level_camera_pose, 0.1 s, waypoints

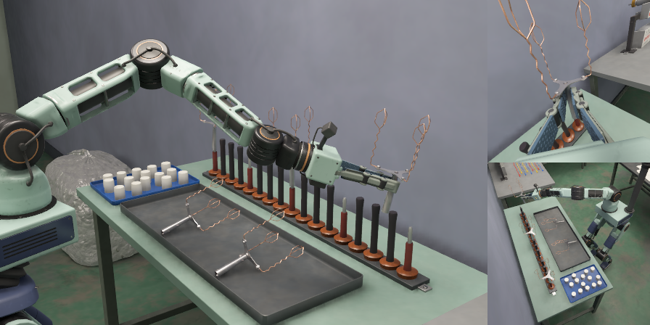R 303 454 1191, 95 32 -2, -2 -1 -100, 13. Base. Camera 696, -1 32 95, 100 2 0
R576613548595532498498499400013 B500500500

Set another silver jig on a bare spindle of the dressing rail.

R585613550598518491491499400000
